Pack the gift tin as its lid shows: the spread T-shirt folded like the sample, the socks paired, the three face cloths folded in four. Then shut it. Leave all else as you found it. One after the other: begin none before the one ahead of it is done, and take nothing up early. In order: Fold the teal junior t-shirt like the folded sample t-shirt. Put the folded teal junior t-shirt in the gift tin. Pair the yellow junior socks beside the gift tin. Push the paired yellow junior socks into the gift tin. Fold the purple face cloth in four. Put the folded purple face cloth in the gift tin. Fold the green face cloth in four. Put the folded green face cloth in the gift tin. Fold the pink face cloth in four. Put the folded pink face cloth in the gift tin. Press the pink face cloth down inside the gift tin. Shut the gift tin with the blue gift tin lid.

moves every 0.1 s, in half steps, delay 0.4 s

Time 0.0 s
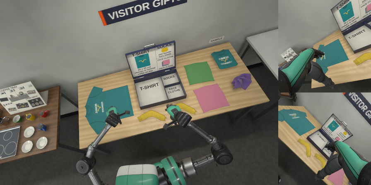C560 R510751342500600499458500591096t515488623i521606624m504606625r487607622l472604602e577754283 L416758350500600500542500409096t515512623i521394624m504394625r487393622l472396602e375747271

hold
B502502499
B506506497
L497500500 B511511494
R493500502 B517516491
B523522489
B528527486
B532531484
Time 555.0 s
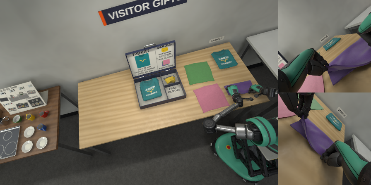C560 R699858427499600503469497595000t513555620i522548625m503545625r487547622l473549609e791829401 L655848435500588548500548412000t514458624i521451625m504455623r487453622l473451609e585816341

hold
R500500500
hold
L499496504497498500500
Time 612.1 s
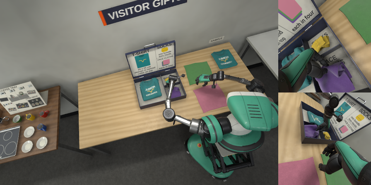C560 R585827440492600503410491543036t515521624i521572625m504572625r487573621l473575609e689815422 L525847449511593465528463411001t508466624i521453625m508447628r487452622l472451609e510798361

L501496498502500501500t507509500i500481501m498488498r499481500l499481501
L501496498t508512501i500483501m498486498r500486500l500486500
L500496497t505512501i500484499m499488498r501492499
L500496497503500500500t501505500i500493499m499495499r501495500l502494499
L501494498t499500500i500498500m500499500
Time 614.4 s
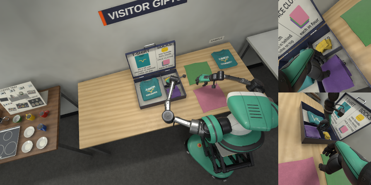C560 R585827440492600503410491543036t515521624i521572625m504572625r487573621l473575609e689815422 L525840449507597475528474407031t515476624i521430626m504430625r487430621l473428609e507797356

L502486494510504503500
L502488491510502503500
L503488490509502502500
L502488488510504501500
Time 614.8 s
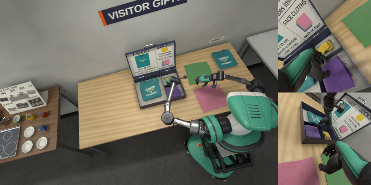C560 R585827440492600503410491543036t515521624i521572625m504572625r487573621l473575609e689815422 L525837448505598482526481405031t515476624i521430626m504430625r487430621l473428609e505796352

L502490488510504501500
L502492488509504502500
L503492490506502502500
L502494491506502502500
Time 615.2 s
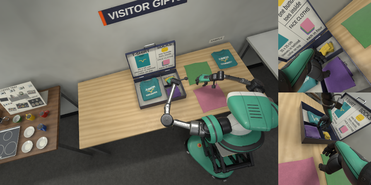C560 R585827440492600503410491543036t515521624i521572625m504572625r487573621l473575609e689815422 L525834447503599489524489404031t515476624i521430626m504430625r487430621l473428609e504796347

hold
hold
hold
R509498502500504500500t500497500i500504500m500503500r500503500l500503500 L506496505t500505500i500495500m500495500r500495500l500495500
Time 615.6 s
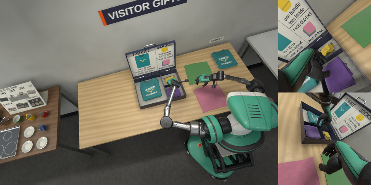C560 R585827440492600503410491543036t515521624i521572625m504572625r487573621l473575609e689815422 L526833445501600495522495403031t515476624i521430626m504430625r487430621l473428609e503795343

R520498504500510500500 L512494510t500506500i500494500m500494500r500494500l500494500e503494513
R531500510500514500500 L522492518503502500500
R537500512500518497500m500501500l500501500 L529490522
R543502517500522497500 L532490527502502501500
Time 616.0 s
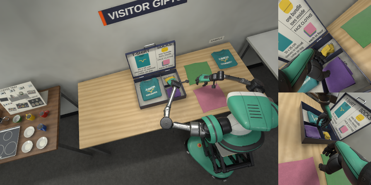C560 R585827440492600503410491543036t515521624i521572625m504572625r487573621l473575609e690815422 L526832444501600496522496402031t515476624i521430626m504430625r487430621l473428609e503796343

R546502520498522499500 L536490532502502501500
R546504526497524497500 L537492534503502500500
R544502526500524497500e528492497 L540492533503502500500
R542502527500524497500e527490496 L540494533504502501500
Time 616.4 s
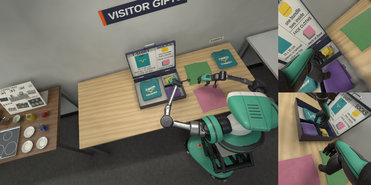C560 R592827442493600504415492553042t515519624i521576625m504575625r487576621l473577609e695815421 L530831449501600497521497402042t515482624i521425626m504424625r487424621l473422609e504795349

R541502529498524499500 L540498533
R537502534497524500500 L540498533501502498500
R536506538497524500500 L541502535501502496500
R537508546494524501500 L543504536503502497500
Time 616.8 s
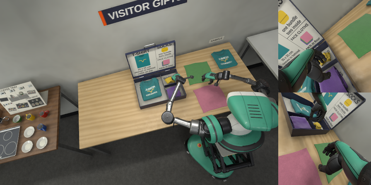C560 R602828448495600504426493567042t515519624i521576625m504575625r487576621l473578609e702814420 L538829456500600499519499402042t515482624i521425626m504424625r487424621l473422609e508796357

R535508552496524502500 L543506536503504497500e524498540
R532508558496524502500 L543506536501504496500e523496538
R527508561496524502500 L545506537501502496500
R523510563496524502500 L542508537501502496500
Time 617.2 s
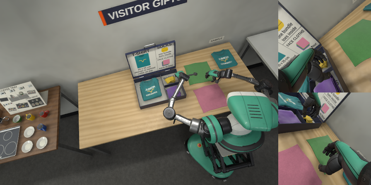C560 R610829455496600503439495579042t515519624i521576625m504575625r487576621l473578609e705814419 L547829463502600500518500402042t515482624i521424626m504424625r487424621l473422609e512796366

R518510562497524503500 L540510536502502494500
R515512560497524503500 L536510535
R511512559497524503500 L533510535501502496500
R508514559499522504500 L529510537501502496500
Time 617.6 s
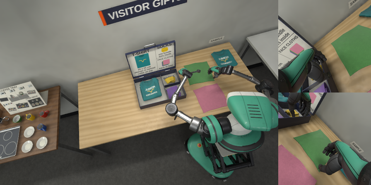C560 R616831468494600500454498589042t515518624i521576625m504575625r487576621l473578609e705814419 L556831471504600500516500401042t515482624i521424626m504424625r487424621l473422609e518796374

R505514559499522504500e478492508 L525512536502500494500
R502512554499520504500 L521512531502500494500
R501508545499518504500 L516510524
R499508533500512503500 L513508519501502498500
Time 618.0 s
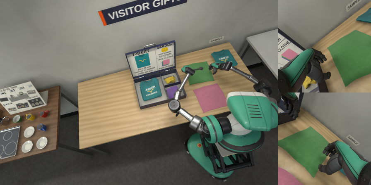C560 R619834481492600498470499595042t515518624i521576625m504575625r487576621l473578609e701814420 L564833479508600501514499401042t515482624i521424626m504424625r487424621l473422609e524798381

R499504523500508503500 L510506513501500498500
R499502510
R500500503502502501500
hold
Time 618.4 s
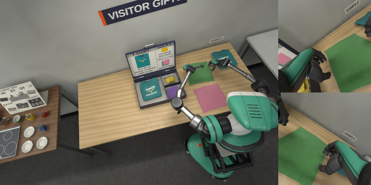C560 R619836492489599498483501599042t515518624i521576625m504575625r487576621l473578609e696813422 L568836485511599501514500401042t515482624i521424626m504424625r487424621l473422609e529799385

hold
R499506502 L500506503
R499514504 L501514506
R502522507 L502522507
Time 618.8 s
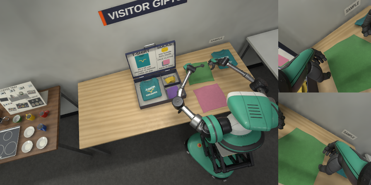C560 R619837494488599498486500599042t515518624i521576625m504575625r487576621l473578609e696813422 L569837487512599502514500401042t515482624i521424626m504424625r487424621l473422609e530799386

R502528510 L502528510
R504534511 L503534513500502500500
R501538511500502500500 L503538513
R501540511 L503538513
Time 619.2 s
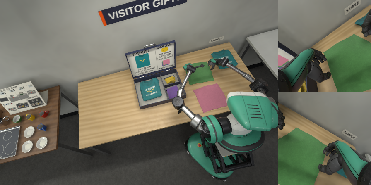C560 R619839495488599498486500599042t515518624i521576625m504575625r487576621l473578609e696814422 L569839487512599502514500401042t515482624i521424626m504424625r487424621l473422609e530800386

R503538513 L503538513e510508506
R504532511 L501534511
R504528508 L502526510
R501520506 L502520507
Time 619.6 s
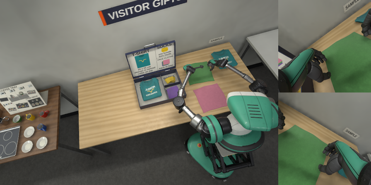C560 R619846497488599498487500599042t515518624i521576625m504575625r487576621l473578609e695817421 L570846490512599501513499401042t515482624i521424626m504424625r487424621l473422609e533803387

R502514504 L502514504
R500506503
R500502500
hold
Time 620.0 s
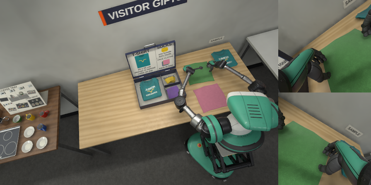C560 R620853499488599498487500599042t515518624i521576625m504575625r487576621l473578609e694819420 L570853492512599501513500401042t515482624i521424626m504424625r487424621l473422609e535805389

hold
R500506500 L500506500
R500512500 L500512500
R500516500 L500516500
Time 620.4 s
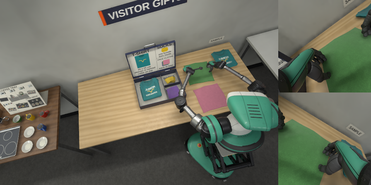C560 R619855500488599498487500599042t515518624i521576625m504575625r487576621l473578609e694819420 L570854493512599501513500401042t515482624i521424626m504424625r487424621l473422609e536805389

R500514500 L500516500
R501510498
hold
Rm500501501
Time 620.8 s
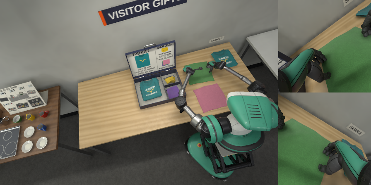C560 R619857500487599498487500599042t515518624i521576625m504575625r487576621l473578609e694820420 L570857493512599501513500401042t515482624i521424626m504424625r487424621l473422609e536806389

Lm500501500
hold
hold
Rt500505500i500496500m500496501r500495500l500495500 Lt500494500i500507500m500505500r500505500l500504500
Lt500495500
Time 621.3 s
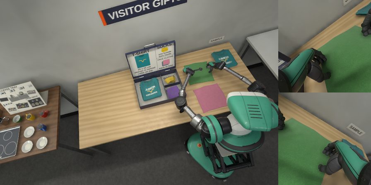C560 R619857500487599499487499599042t515518624i521576625m504575625r487576621l473578609e694820420 L570858493512599502513500401042t515482624i521424626m504425625r487424621l473422609e536807389

Rt500505500i500496500m500495500r500495500l500495500 Lt500495500i500507500m500505500r500505500l500504500
Rt500504500i500496500m500495500r500495500l500495500 Lt500496500i500507500m500505500r500505500l500504500
Rt500504500i500496500m500495500r500495500l500495500 Lt500496500i500507500m500505500r500505500l500504500
Rt500504500i500496500m500496500r500495500l500495500 Lt500495500i500507499m500505500r500505500l500504500
Rt500505500i500496500m500496500r500495500l500495500 Lt500495500i500508499m500505500r500505500l500505500
Rt500505500i500496500m500496501r500495500l500495500 Lt500495500m500505500r500505500l500505500
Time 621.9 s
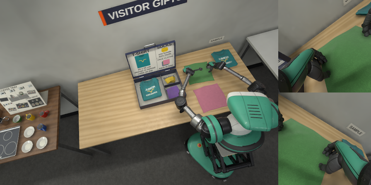C560 R619857500487599499487499599032t515523624i521571625m504570625r487570621l472571609e694820420 L570858493512599502513500401030t515476625i521433626m504430625r487431621l472427609e536807389

Rt500505500i500495500r500495500l500495500 Lt500494500i500506500m500505500r500505500l500506500
Rt500505500i500495500m500496501r500495500l500495500 Lt499494500i500506500m500505500r500505500l500506500
Rt500505500i500495500m500496500r500495500l500495500 Lt499493499i500506500m500505500r500505500l500506500
Rt499506500i500495500m500495500r500495500l500495500 Lt499492499i500507499m500505500r500505500l500506500
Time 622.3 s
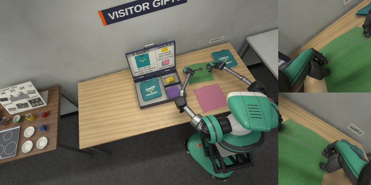C560 R619857500487599499487499599023t515528625i521566625m504565625r487564621l472565609e694820420 L570857493512599502513500401018t516472625i521441626m504437625r487437622l472433610e536807389

Rt499506500i500495500m500496501r500495500l500495500 Lt500493499i500506499m500505500r500505500l500506500
Rt499506500i500495500m500496501r500495500l500495500 Lt500495500i500505499m500505500r500505500l500506500
Rt500507499i500494499m500496500r500495500l500495500 Lt500494500m500505500r500505500l500506500
Rt500507499i500494500m500495500r500495500l500495500 Lt500499500m500506500r500505500l501506500
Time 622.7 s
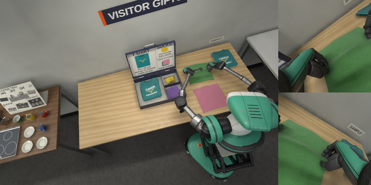C560 R619857500487599499487499599012t516533625i521560625m504559625r487557622l472558609e694820420 L570857493512599502513500401005t515466625i521448625m504443625r487443622l472441610e536807389

Rt500508499i500493499m500495500r500494500l501495500 Lt500499499i499501500m500507499r500505500
Rt500504499i500492499m499500500 Lt500490497i499504499m500503498
Rt501510497i500493498m500498499 Lt502477492i499510496m501505496
Rt502523491i499487495m500495497 Lt504466486i498515493m501507495
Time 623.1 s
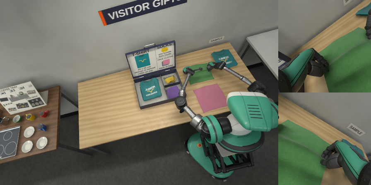C560 R619857500487599499487499599004t515537625i521556626m504555625r487552622l472552609e694820420 L570857493512599502513500401002t515465626i522449626m504447627r487450622l472448610e536807389

Rt503534485i498482492m501491496 Lt504464484i498518492m501510495
Rt504537483i498480491m501490496 Li496517492
Rt504536483i497481491
Lt504467484i497520491m501509496
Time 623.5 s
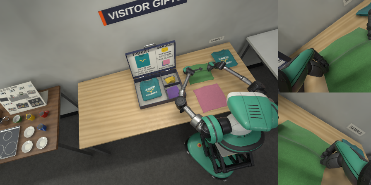C560 R619857500487599499487499599002t515537626i521554626m504554625r487547622l473549609e694820420 L570857493512599502513500401000t517463625i523450626m504447626r487453622l473451610e536807389

Lt504468484
R500508500
hold
hold
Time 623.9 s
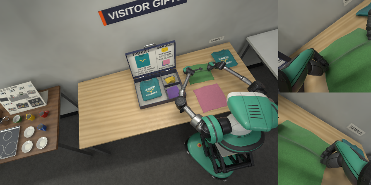C560 R619857500487599499487499599000t516539625i524554626m505554625r487547622l473549609e694820420 L570857493512599502513500401000t515459624i521448626m504449625r487453622l473451610e536807389

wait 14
R500504500 L500500500
R500498500 L500496500
R500490500 L500488500
R501482498e505486504 L500480500
R501474498 L500474500
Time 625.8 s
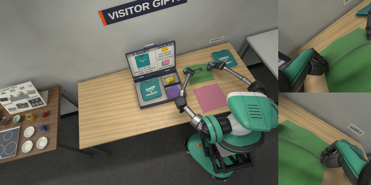C560 R619857500487599499487500599000t516539625i525554626m505554625r487547622l473549609e693820420 L570857493512599502513500401000t515459624i521448626m504449625r487453622l473451610e536807389

R501472498 L500472500
R500474500 L500472500
R500472500 L500472500
R500472500 L498472499
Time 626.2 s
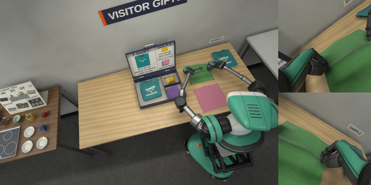C560 R620854500488599499487500599000t516539625i525554626m505554626r487547622l473549609e694818420 L570854493512599501513500401000t515459624i521448626m504449625r487453622l473451610e536805389

R500472500 L500472497
R498476499 L501476498
R498480499 L500480500
R500484500 L500486500
